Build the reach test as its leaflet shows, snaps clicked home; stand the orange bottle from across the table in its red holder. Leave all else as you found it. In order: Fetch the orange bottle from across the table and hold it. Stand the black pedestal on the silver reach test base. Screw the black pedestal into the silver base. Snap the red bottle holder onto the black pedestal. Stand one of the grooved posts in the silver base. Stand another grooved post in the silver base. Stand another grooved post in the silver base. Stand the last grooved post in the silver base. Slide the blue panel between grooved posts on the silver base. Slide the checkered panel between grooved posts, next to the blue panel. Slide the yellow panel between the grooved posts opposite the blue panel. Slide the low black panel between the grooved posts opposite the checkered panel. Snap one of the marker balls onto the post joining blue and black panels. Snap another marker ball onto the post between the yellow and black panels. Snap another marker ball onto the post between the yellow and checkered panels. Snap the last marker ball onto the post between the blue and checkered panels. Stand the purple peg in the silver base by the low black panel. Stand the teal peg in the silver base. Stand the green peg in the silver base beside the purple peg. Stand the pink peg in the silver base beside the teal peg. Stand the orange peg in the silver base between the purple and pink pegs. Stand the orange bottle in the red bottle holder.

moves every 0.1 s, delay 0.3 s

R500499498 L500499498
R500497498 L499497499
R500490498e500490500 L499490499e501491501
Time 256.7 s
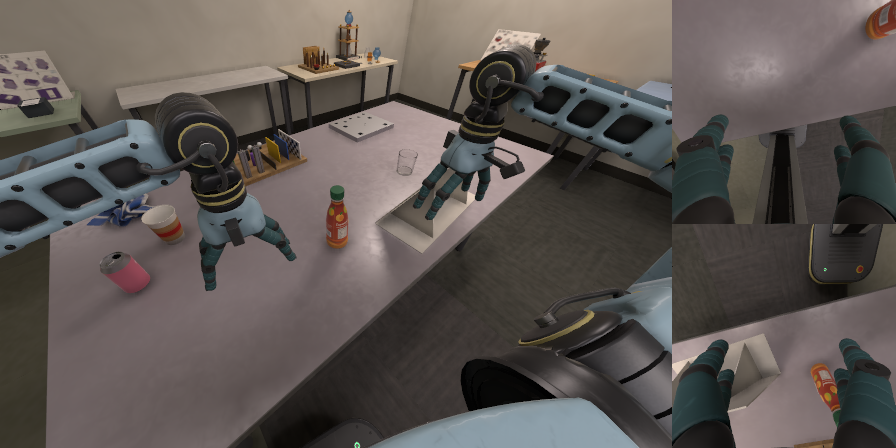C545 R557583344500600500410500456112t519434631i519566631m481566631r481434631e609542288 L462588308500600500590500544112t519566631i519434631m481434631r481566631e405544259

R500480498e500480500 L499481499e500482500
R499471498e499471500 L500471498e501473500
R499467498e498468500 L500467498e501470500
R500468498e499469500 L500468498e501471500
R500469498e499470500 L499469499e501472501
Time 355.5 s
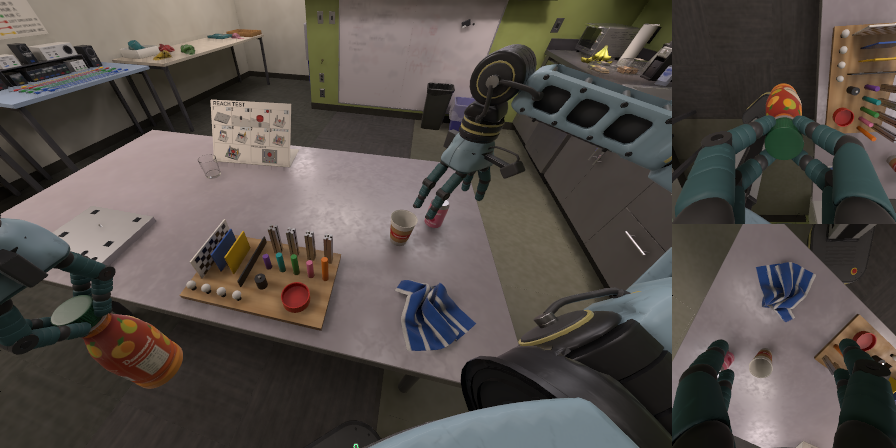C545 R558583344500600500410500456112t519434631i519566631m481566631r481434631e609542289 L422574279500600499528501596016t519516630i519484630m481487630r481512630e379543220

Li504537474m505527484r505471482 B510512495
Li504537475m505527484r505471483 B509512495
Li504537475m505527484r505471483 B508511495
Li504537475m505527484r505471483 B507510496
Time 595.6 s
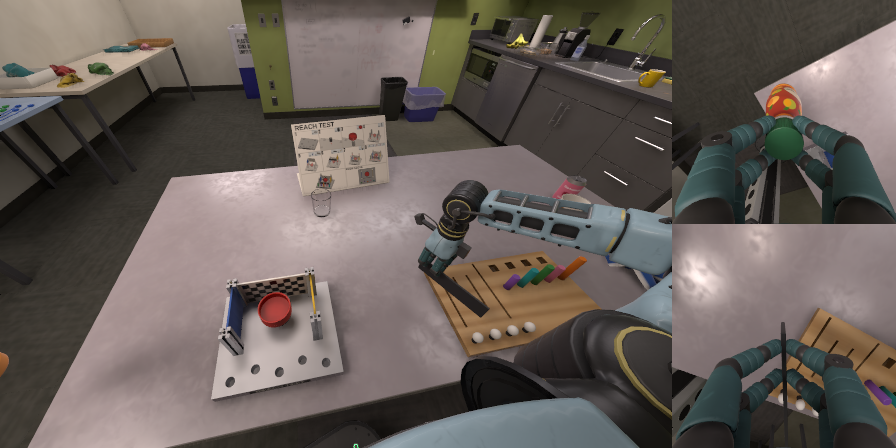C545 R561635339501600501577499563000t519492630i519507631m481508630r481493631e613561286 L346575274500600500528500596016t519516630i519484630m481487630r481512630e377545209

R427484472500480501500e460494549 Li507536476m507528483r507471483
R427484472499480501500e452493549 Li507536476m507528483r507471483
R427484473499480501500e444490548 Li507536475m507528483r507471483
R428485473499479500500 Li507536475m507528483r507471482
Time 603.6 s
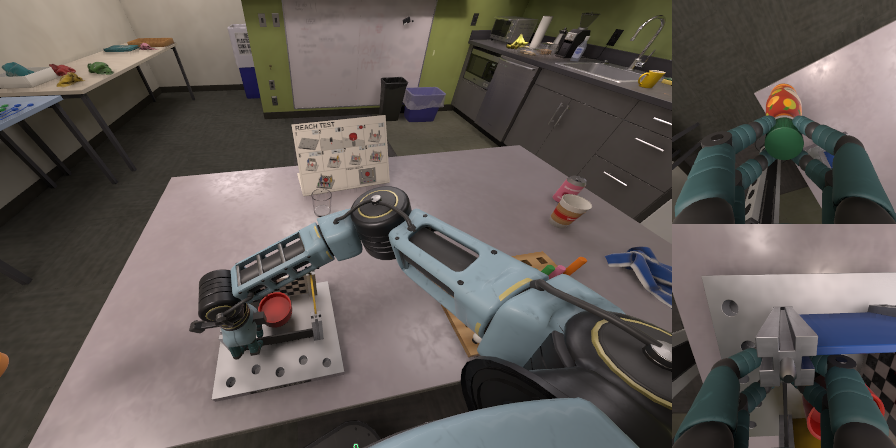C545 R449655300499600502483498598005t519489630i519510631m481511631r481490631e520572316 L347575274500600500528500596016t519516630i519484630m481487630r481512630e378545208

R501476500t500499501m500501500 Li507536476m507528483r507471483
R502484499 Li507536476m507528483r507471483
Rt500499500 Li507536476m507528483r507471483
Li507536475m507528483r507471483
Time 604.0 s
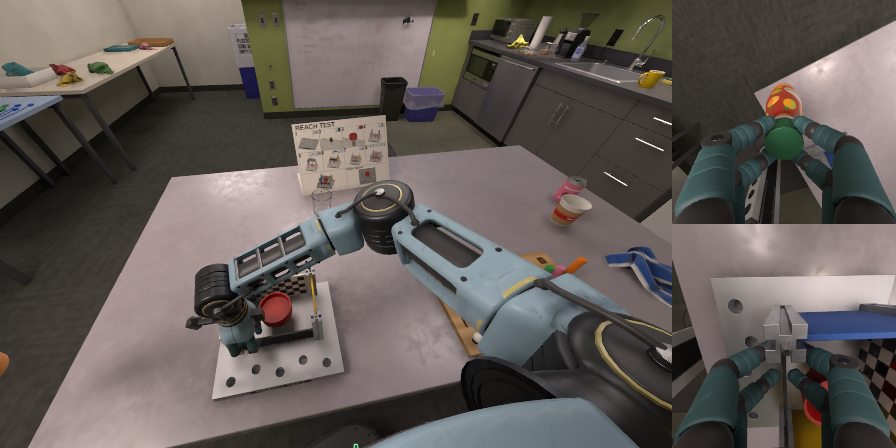C545 R449649300499600502483498598008t519488631i519512631m481512631r481487631e521570317 L347575274500600500528500596016t519516630i519484630m481487630r481512630e378545208

Li507536475m507528483r507471482
Li507536476m507528483r507471483
R501498499t500496500i500504500m500504500r500496500 Li507536476m507528483r507471483
R502491500499500500500t500488500i500512500m500513500r500488500 Li507536476m507528483r507471483
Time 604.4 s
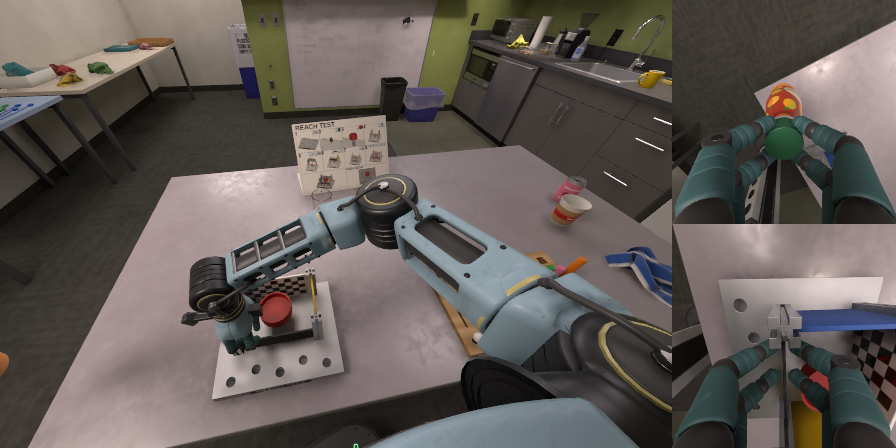C545 R449646300499600502483498598010t519487631i519513631m481512631r481487631e521568317 L347575274500600500528500596016t519516630i519484630m481487630r481512630e378545208

R504482501498500499500 Li507536476m507528483r507471483
R510470504498501499500 Li507536475m507528483r507471482
R518461507498502500500i500504500 Li507536475m507528483r507471482
R533459513499504500500 Li507536476m507528483r507471483
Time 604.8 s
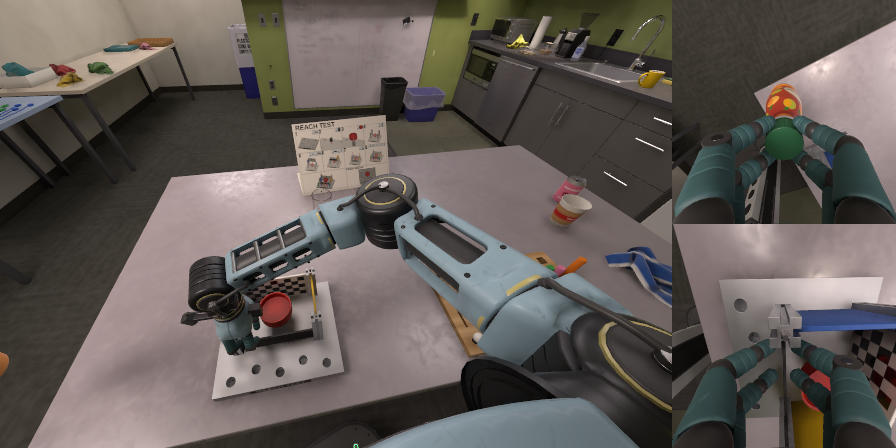C545 R450644300499600502483498598024t519479631i519519631m481519631r481481631e522567317 L347575274500600500528500596016t519516630i519484630m481487630r481512630e378545208

R548461518500505500500 Li507536476m507528483r507471483
R561469522500507499500 Li507536476m507528483r507471483
R570478524500508499500 Li507536475m507528483r507471483
R574488524499508499500 Li507536475m507528483r507471483
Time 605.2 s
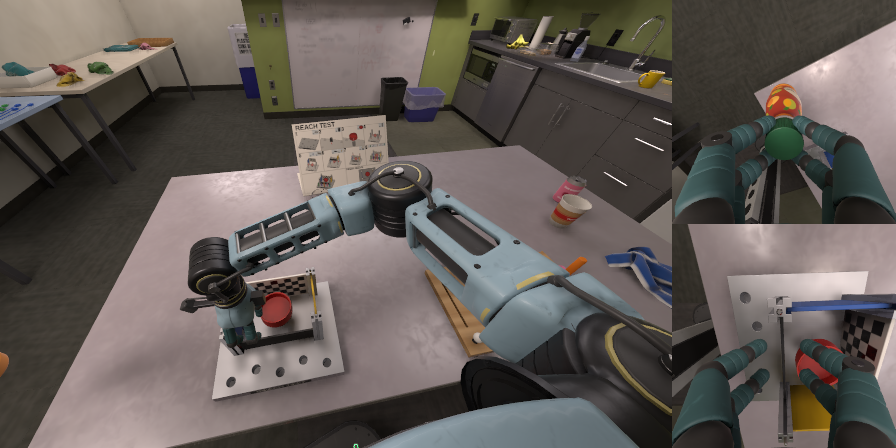C545 R454635302500600500484500599034t519475631i519525631m481525631r481475631e527563320 L347575274500600500528500596016t519516630i519484630m481487630r481512630e378545208

R576495523499508499500e574492501 Li507536476m507528483r507471483
R578500521499508499500 Li507536476m507528483r507471483
R578503520500509499500 Li507536476m507528483r507471483
R579505518500509499500 Li507536475m507528483r507471482
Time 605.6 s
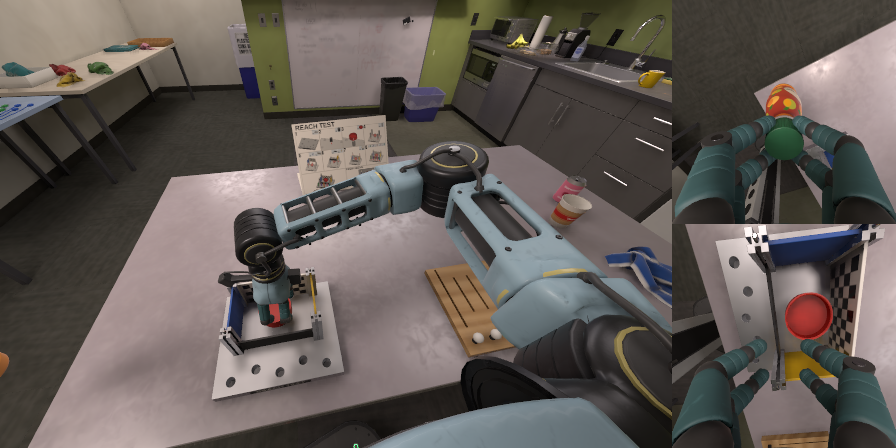C545 R472627309499600501492499600034t519475631i519525631m481525631r481475631e547558325 L347575274500600500528500596016t519516630i519484630m481487630r481512630e378545208

R579506516500509499500 Li507536475m507528483r507471482
R580507514500509499500 Li507536476m507528483r507471483
R580507512500509499500 Li507536476m507528483r507471483
R581507510500509499500 Li507536476m507528483r507471483
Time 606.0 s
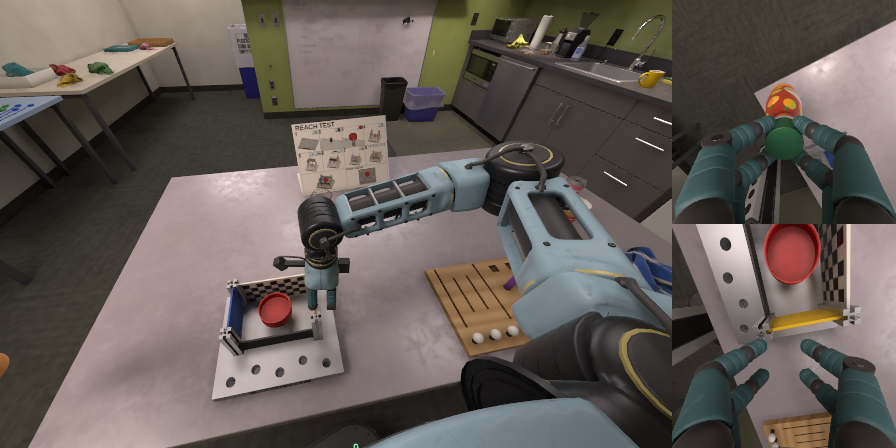C545 R495627316499600500500500600034t519475631i519525631m481525631r481475631e571557322 L346575274500600500528500596016t519516630i519484630m481487630r481512630e378545208

R581507507499508499500 Li507536475m507528483r507471483
R581507505499508499500 Li507536475m507528483r507471483
R581507504500508499500 Li507536476m507528483r507471483
R581507502500509499500e542507428 Li507536476m507528483r507471483
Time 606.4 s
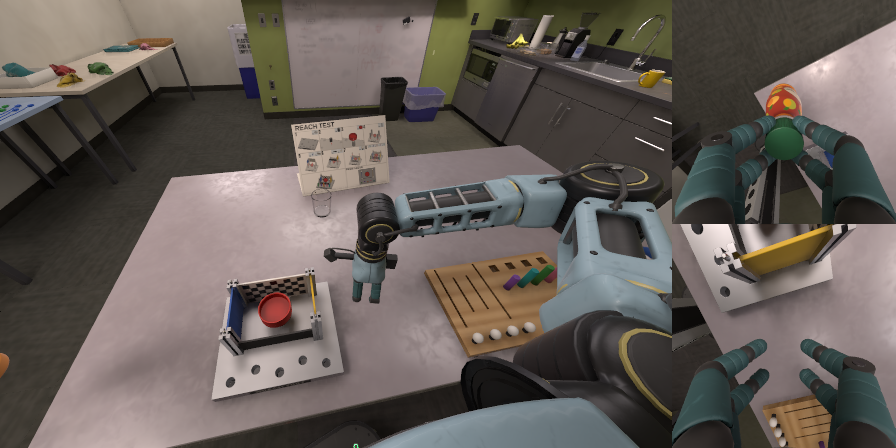C545 R519629320499600501510499600034t519475631i519525631m481525631r481475631e594559310 L346575274500600500528500596016t519516630i519484630m481487630r481512630e377545208

R581507500500509499500e535507427 Li507536476m507528483r507471483
R581507497500509499500e526507428 Li507536475m507528483r507471482
R581507496500509499500e519506430 Li507536475m507528483r507471482
R581507493500508499500e512503434 Li507536476m507528483r507471483
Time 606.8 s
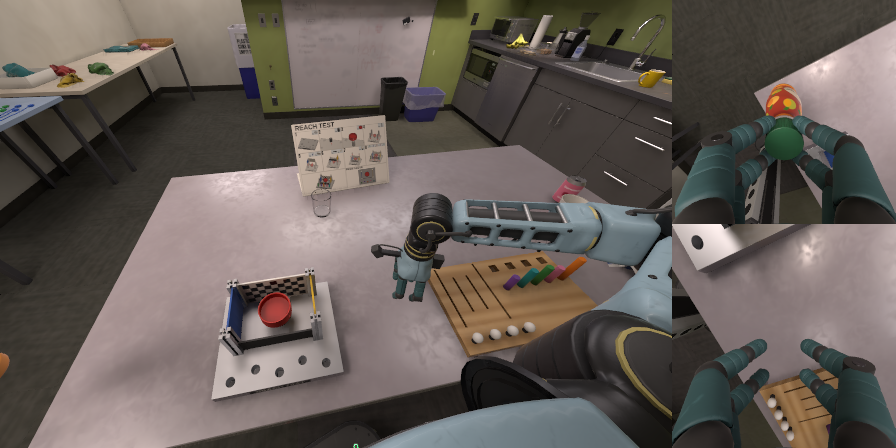C545 R546632322499600500519500598034t519475631i519525631m481525631r481475631e614561283 L346575274500600500528500596016t519516630i519484630m481487630r481512630e377545208

R581507492500508499500e507500439 Li507536476m507528483r507471483
R581507490500509499500e503499443 Li507536476m507528483r507471483
R581507488500509498500e499499451 Li507536476m507528483r507471483
R581507486500509498500e497499456 Li507536475m507528483r507471483
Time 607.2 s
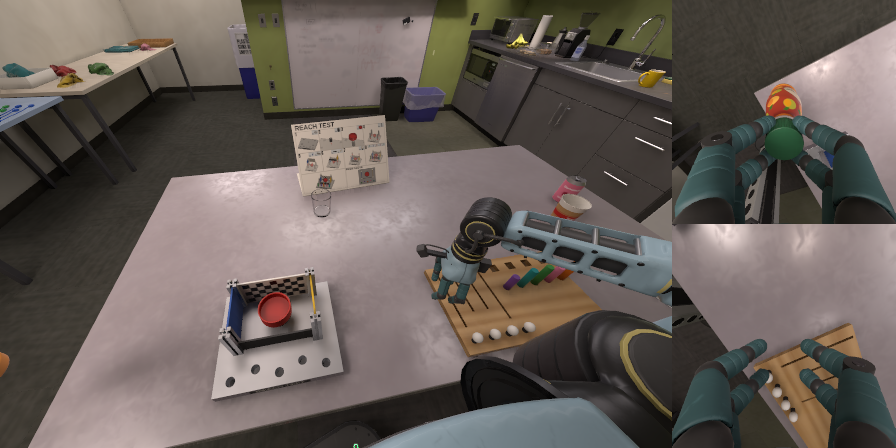C545 R570633322499600500528500596034t519475631i519525631m481525631r481475631e619562262 L346575274500600500528500596016t519516630i519484630m481487630r481512630e377545209

R580509484500508499500e496498461 Li507536475m507528483r507471483
R580511482500508499500e495498468 Li507536476m507528483r507471483
R579514481500508499500e495500474 Li507536476m507528483r507471483
R575518480500508499500e496501482 Li507536476m507528483r507471483
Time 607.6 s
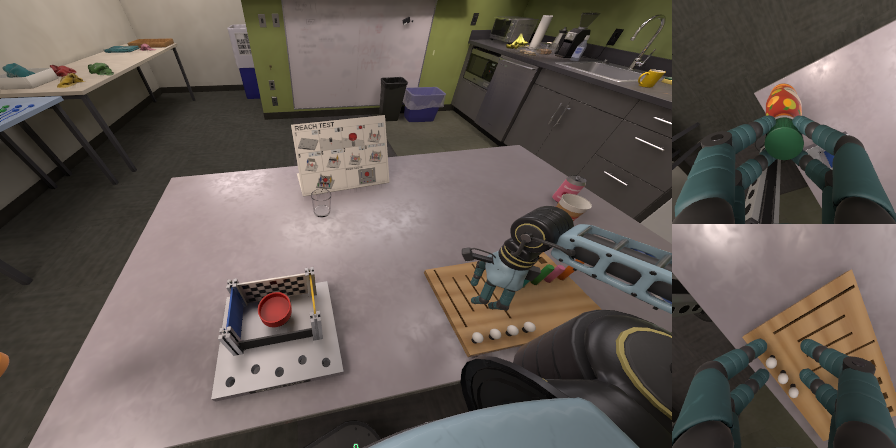C545 R594636319499600500537500593034t519475631i519525631m481525631r481475631e619562247 L346575274500600500528500596016t519516630i519484630m481487630r481512630e377545209

R571524479500508499500e497504489 Li507536475m507528483r507471482
R559530482500507499500e498508494 Li507536475m507528483r507471483
R544535486500505499500e500508502 Li507536476m507528483r507471483
R528534490e500510504 Li507536476m507528483r507471483
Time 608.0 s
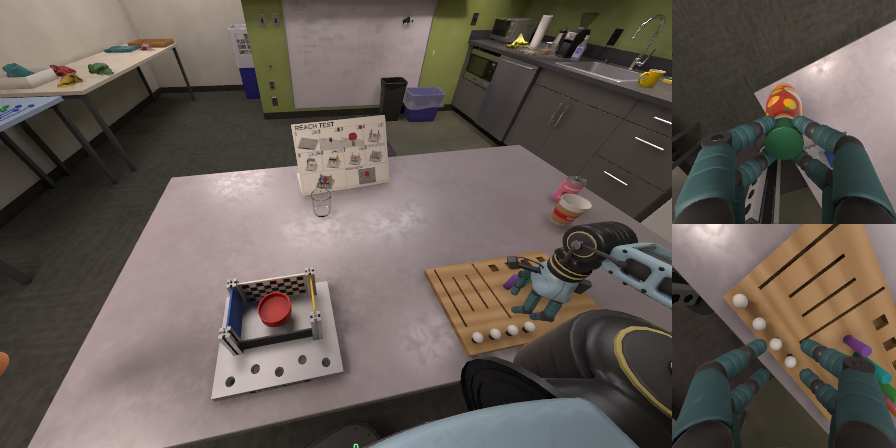C545 R614639315499600500543500590034t519475631i519525631m481525631r481475631e618562241 L346574274500600500528500596016t519516630i519484630m481487630r481512630e377545209

R515528494 Li507536476m507528483r507471483
R507519497 Li507536475m507528483r507471482
R503512498 Li507536475m507528483r507471482
Li507536476m507528483r508471483
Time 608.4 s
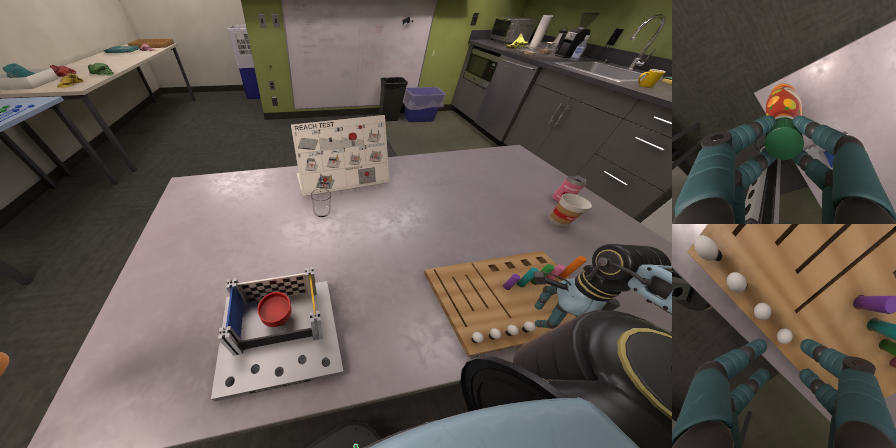C545 R630650310499600500549500587034t519475631i519525631m481525631r481475631e617565241 L346574274500600500528500596016t519516630i519484630m481487630r481512630e377545209

Li507536476m507528483r508471483
Li507536476m507528483r508471483
R500501499 Li507536475m507528483r508471483
Li507536475m507528483r508471482
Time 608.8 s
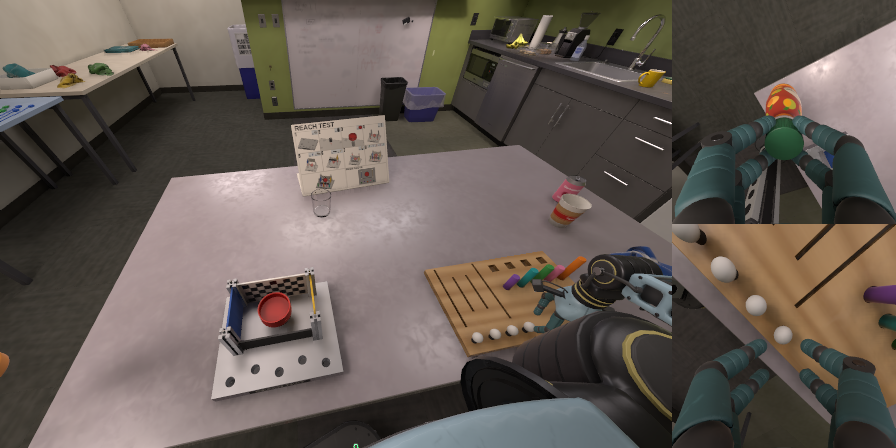C545 R631654310500600500549500587034t519475631i519525631m481525631r481475631e617566242 L346575274500600500528500596016t519516630i519484630m481487630r481512630e377545209

Li507536476m507528483r508471483
R501500499 Li507536476m507528483r508471483
Li507536476m507528483r508471483
Li507536476m507528483r508471483
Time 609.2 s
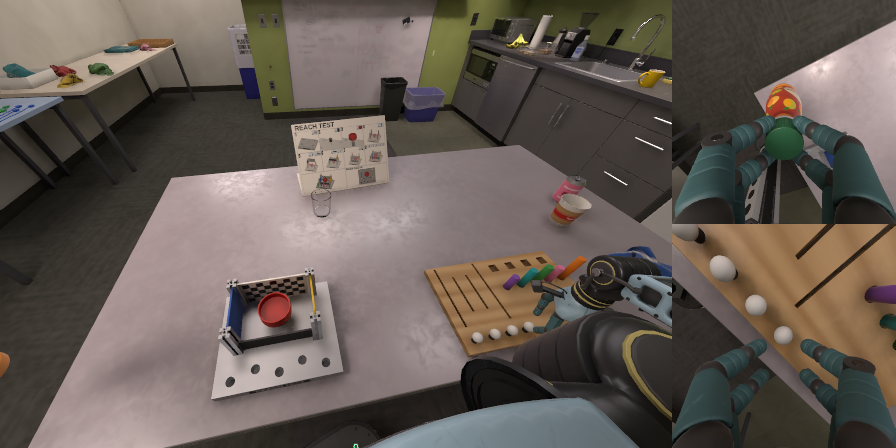C545 R631654310500600500549500587034t519475631i519525631m481525631r481475631e617566242 L346575274500600500528500596016t519516630i519484630m481487630r481512630e377545209

R500500499 Li507536475m507528483r508471483
Li507536475m507528483r508471482
Li507536476m507528483r508471483
Li507536476m507528483r508471483
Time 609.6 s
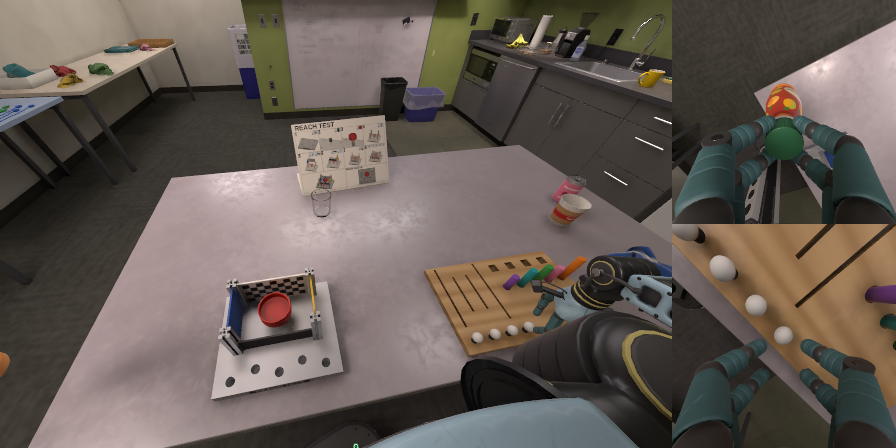C545 R631654310500600500549500587034t519475631i519525631m481525631r481475631e617566242 L346575274500600500528500596016t519516630i519484630m481487630r481512630e377545209

Li507536476m507528483r508471483
Li507536476m507528483r508471483
Li507536475m507528483r508471482
R501502499 Li507536475m507528483r508471483
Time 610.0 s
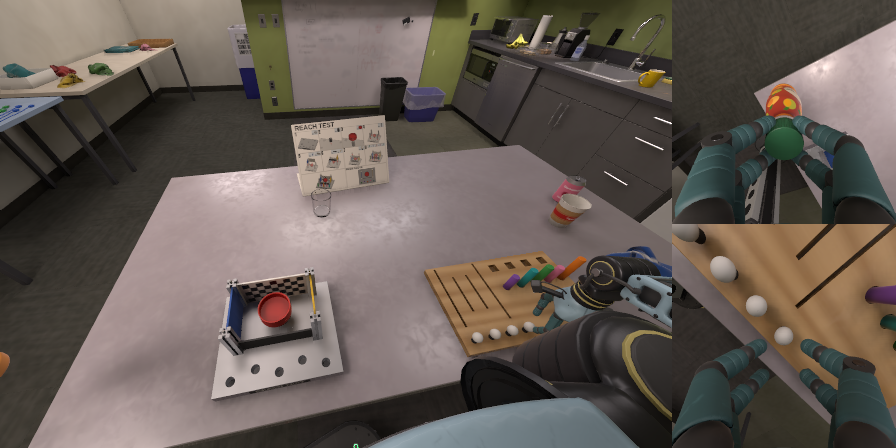C545 R630654310500600500549500587034t519475631i519525631m481525631r481475631e617566242 L346575274500600500528500596016t519516630i519484630m481487630r481512630e377545209

R501508499 Li507536476m507528483r508471483
R501514499 Li507536476m507528483r508471483
R501518499 Li507536476m507528483r508471483
R501519499 Li507536476m507528483r508471483
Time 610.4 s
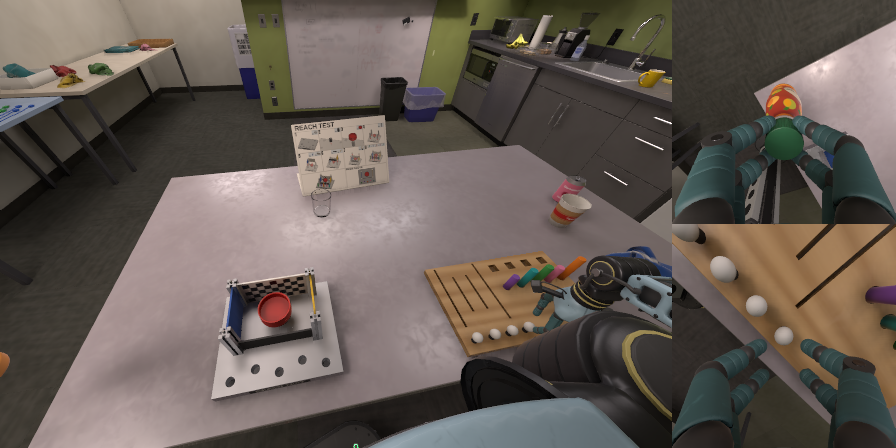C545 R630654310500600500549500587034t519475631i519525631m481525631r481475631e617566242 L346575274500600500528500596016t519516630i519484630m481487630r481512630e377545209

R501516499 Li507536475m507528483r508471482
R501512500500501500500 Li507536475m507528483r508471482
Li507536476m507528483r508471483
Li507536476m508528483r508471483
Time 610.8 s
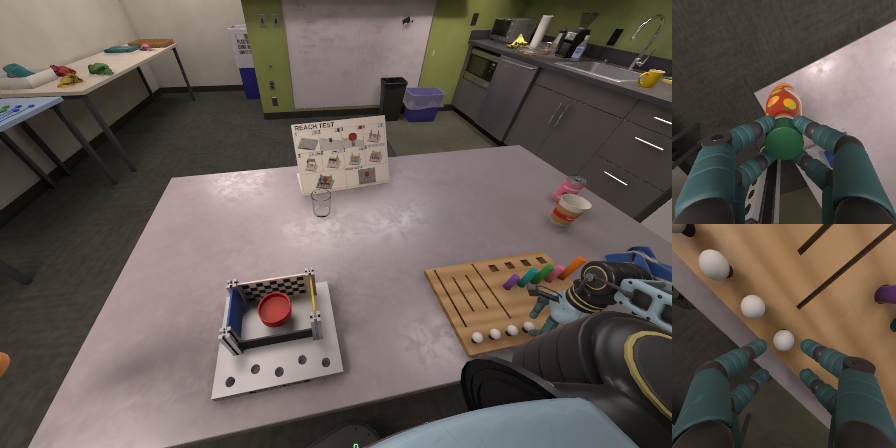C545 R631660310500600500549500587034t519475631i519525631m481525631r481475631e618568244 L346575274500600500528500596016t519516630i519484630m481487630r481512630e377545209

R500501499500500500500 Li507536476m508528483r508471483
Li507536475m508528483r508471483
Li507536475m508528483r508471483
Li507536476m508528483r508471483
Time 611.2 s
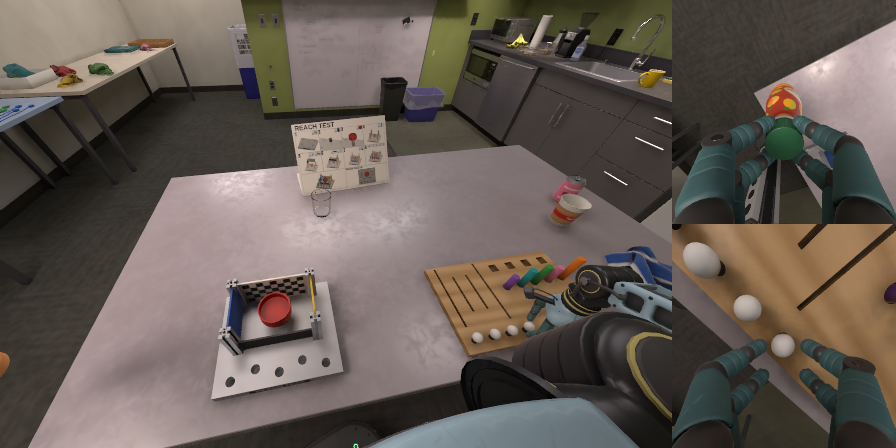C545 R631662310500600500550500587034t519475631i519525631m481525631r481475631e618568245 L346575274500600500528500596016t519516630i519484630m481487630r481512630e377545209

Rt500505500i500496500m500496500r500506500 Li507536476m508528483r508471483
Li507536476m508528483r508471483
Rt500505500i500496500m500496500r500506500 Li507536475m508528483r508471482
Rt500505500i500496500m500496500r500506500 Li507536475m508528483r508471482
